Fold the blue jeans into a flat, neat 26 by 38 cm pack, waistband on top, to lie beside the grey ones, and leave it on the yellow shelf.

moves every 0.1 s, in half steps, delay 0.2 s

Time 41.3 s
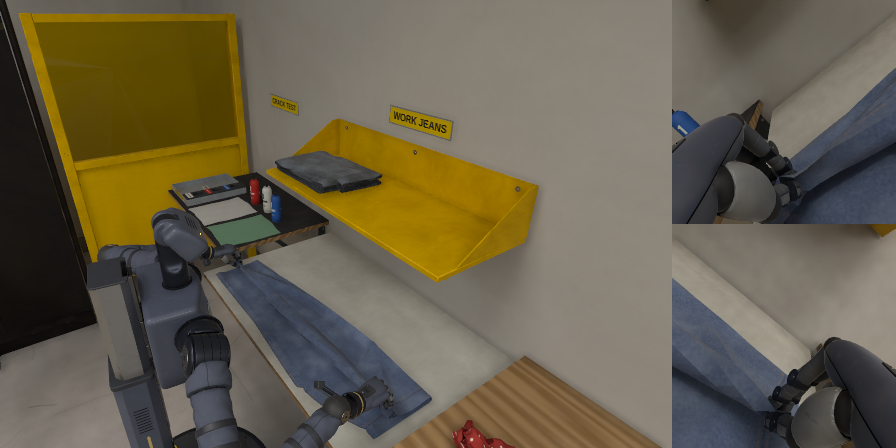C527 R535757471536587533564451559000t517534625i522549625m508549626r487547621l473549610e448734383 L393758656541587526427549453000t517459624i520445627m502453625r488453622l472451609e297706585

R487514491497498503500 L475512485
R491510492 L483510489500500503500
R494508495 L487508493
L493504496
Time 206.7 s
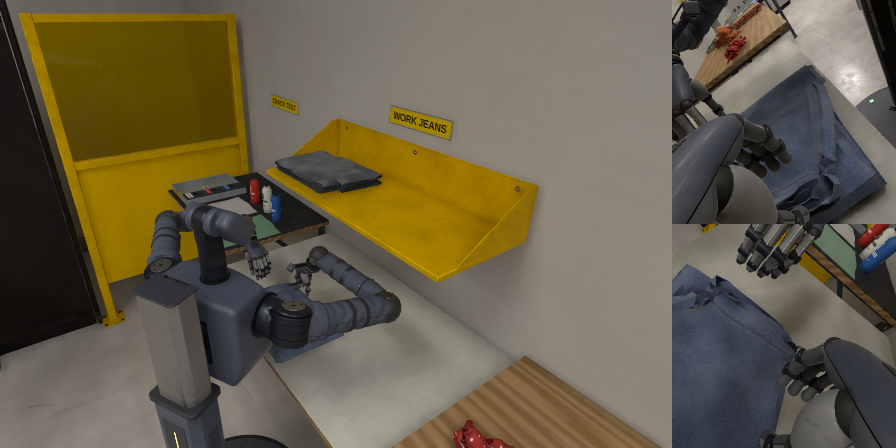C527 R473741588500600500451500587044t515518624i521576625m504576625r488576621l473579609e542704512 L423741613506598480444520581044t515482624i521424626m504423625r488423621l473421610e350677600

hold
hold
hold
Lt516492501i501490500m500496501r500499500
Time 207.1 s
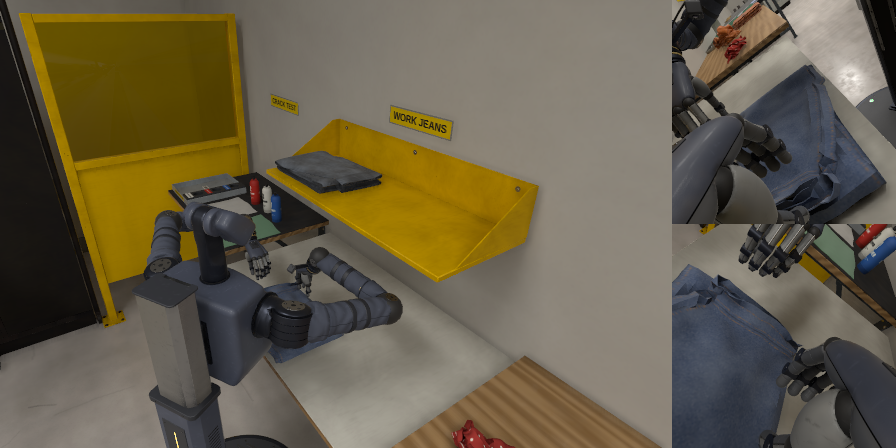C527 R474741587500600500451500587044t515518624i521576625m504576625r488576621l473579609e543704511 L423741613506598480444520581044t515482624i521424626m504423625r488423621l473421610e350677600

Lt540474494i503466495m500483502r499487501l499496499
Lt551453478i504447483m500449495r497463497l494483496
Lt536439461i505451476m501434479r496446485l491472489
Lt501437455m501453481r496451478l491468483
Lt485458469i502488490m501475482r498471481l494476483
